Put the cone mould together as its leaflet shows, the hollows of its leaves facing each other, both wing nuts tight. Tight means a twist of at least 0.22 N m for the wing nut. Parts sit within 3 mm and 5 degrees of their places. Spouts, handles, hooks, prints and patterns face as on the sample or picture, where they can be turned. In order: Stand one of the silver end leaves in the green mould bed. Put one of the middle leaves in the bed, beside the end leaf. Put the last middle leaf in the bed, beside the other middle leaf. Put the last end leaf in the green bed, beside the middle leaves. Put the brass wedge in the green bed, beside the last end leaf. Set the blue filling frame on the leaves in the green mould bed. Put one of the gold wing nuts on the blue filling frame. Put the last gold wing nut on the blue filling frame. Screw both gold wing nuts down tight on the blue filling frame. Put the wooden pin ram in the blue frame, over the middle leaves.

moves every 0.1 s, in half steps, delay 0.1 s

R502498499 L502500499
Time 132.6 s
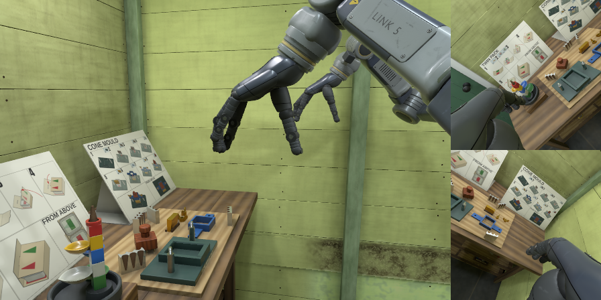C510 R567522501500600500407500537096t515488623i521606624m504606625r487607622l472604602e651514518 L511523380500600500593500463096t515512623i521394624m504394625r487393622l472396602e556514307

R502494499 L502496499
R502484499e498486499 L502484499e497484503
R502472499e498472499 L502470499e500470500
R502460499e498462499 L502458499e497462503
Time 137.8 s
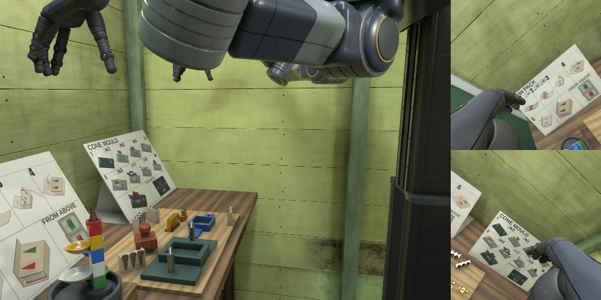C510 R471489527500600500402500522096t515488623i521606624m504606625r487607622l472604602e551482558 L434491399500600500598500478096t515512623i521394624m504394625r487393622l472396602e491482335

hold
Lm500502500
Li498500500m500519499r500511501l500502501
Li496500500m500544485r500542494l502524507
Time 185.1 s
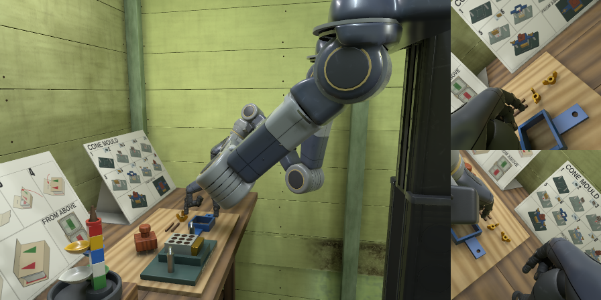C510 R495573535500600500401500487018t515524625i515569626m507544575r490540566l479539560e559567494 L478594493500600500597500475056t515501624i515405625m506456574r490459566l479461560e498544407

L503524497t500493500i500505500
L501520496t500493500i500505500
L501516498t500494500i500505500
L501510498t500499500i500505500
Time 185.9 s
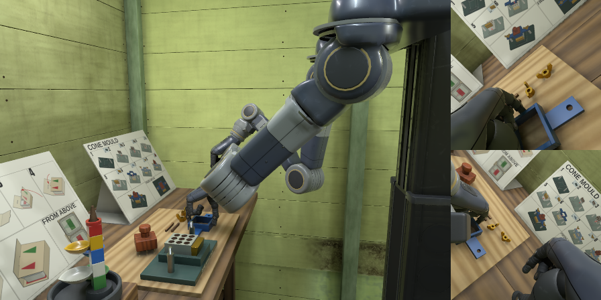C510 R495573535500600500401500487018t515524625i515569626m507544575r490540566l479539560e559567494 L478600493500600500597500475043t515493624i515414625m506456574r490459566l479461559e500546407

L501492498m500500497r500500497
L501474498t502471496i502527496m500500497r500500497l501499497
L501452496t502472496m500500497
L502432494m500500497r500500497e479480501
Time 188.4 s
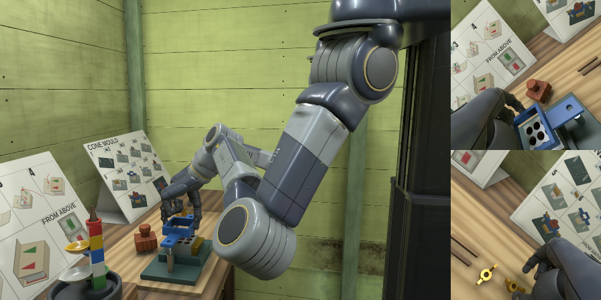C510 R461594518500600500401500514018t515524625i515569626m507544575r490540566l479539560e556567491 L470580441500600500597500478041t515491625i515415625m506455563r490457556l478458551e508553360

hold
hold
hold
R503506497 L504498499501498498500t503475496i502524497
R501514496 Lt503478497i501521498
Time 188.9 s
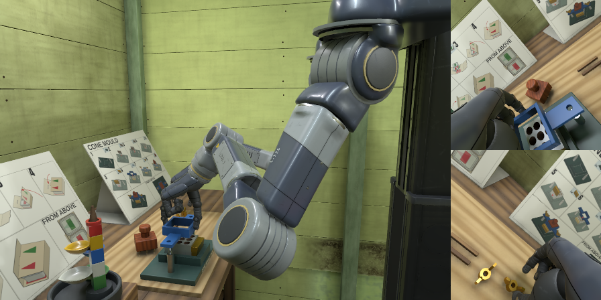C510 R461594518500600500401500514018t515524625i515569626m507544575r490540566l479539560e556567491 L470580441500600500598500478041t515491624i515414625m506455563r490457556l478458551e508553360

R501520496 L504500501t502480498i501520498
R502522499t500506500i500494500 L502504501498500499500t501481498i501519498
R502520499t500507500i500493500 L502508499i501518499
R502516501i501492500 L502510499500500500500t500482499i501517499
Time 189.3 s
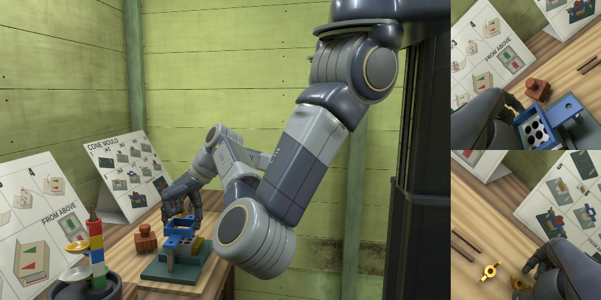C510 R461599518500600500401500514014t515526625i515567626m507544575r490540566l479539560e557567491 L470581441501600500598499479041t516491624i515414625m506455563r490457556l478458551e508553361

R502510501t500505500i501492500 L502514499t500483499
R502506501t500502500i501493500 L502516499i502517499
Ri500496499 L502518499i502516499
Rt500507498i501492497m500500498r500500499l500500499 L502520499t500488500i501512500
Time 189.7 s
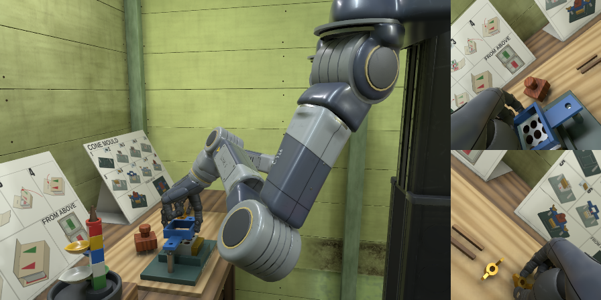C510 R461601518500600500401500514007t515530625i516560627m507544575r490540566l479539560e558567490 L470583441501600500598499479042t516491624i514414625m506455563r490457556l478458551e509553360

R501498498t501514495i502488495m500500497r500500497l501500497 L502518499t500496500i500504500
R501492498t501516495i502486495 Lt500501500i500499500
R503472490502494501500t501511497i501491497m500500497r500500497 Lt500502500i500498500
R506452477502486501500t501506498i501495498m500500497r500500497l501500497 L502494499t500503500i500497500
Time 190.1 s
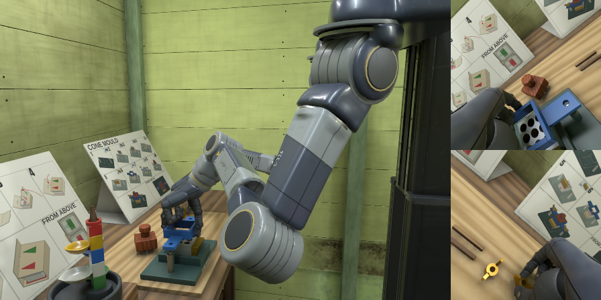C510 R461600518500600500401500514004t515532624i516558626m507544572r490540564l479539557e558567490 L470586441501600500598499479044t516493624i514412625m506455563r490457556l478458551e510554360

R511432457500472500500m500500497r500500497 L502468499t500504500i499496500
R514420440498458499500i501494498m500500497r500500497 L505446497t500505500i500496500m500501503r500501502l500501502e476484506
R518424424500448500500i501493498m500500497r500501497l500501498 L513444481500506500500t500505500i501496500m500501507r500501504l500501503e485484488
R521438414500442500500t501508498i501491497m500500497 L523454461500514500500i501498500m500502507r500503505l501502506e508490461
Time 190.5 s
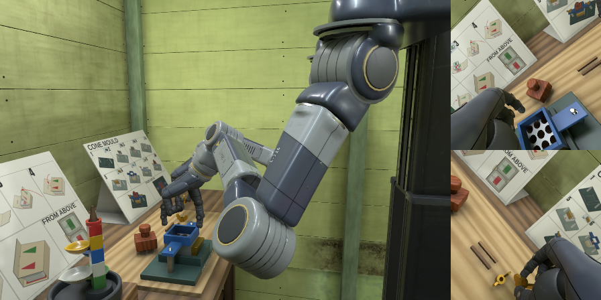C510 R463585507500600500401500489005t515531624i516559625m507544568r490540560l479539555e556567491 L471578440501600500598499478051t516498624i514408625m506456564r490458557l478459552e508553361

R520464410498440499500t501510498i501490497m500500497r500501498l500501498 L533474436500522500500m500500506r500501506l500501504e541494430
R519486412499440498500t501512497i502488496m500500497r500501498l500501498 L542492420499526502500m500500505e567488404
R521496412500440500500t501511497i501490497m500500497 L548498413499530502500r500499503l500500502e579470389
R522498411500440500500t501512496i502489496m500501498r499501498 L550500414500530500500r500500502e585448384
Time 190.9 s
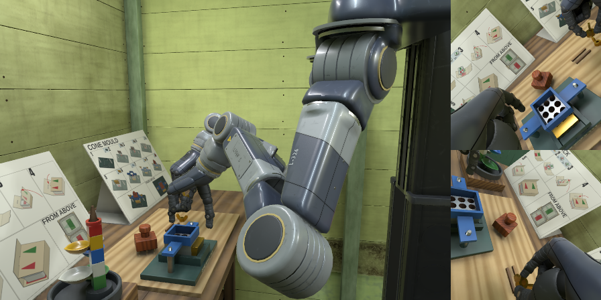C510 R467579488500600501416500446004t515532624i516559625m507544565r491541558l479541552e553566492 L478573426500600500592500461053t515500624i515407625m506457572r490460563l478460556e516550346

R521500412498440499500t501507498i501493498m500501498l500501499 L542500428500524500500r500500502
R519502414498442499500t501505499i501494498m500501499r499501499 L530500448500516500500m500500501l500500502
R517504422498446499500t501507499i501492498 L515500473501510498500r500500501
R516506432500454500500t501506498i501494498m500500501r500501500l500500501
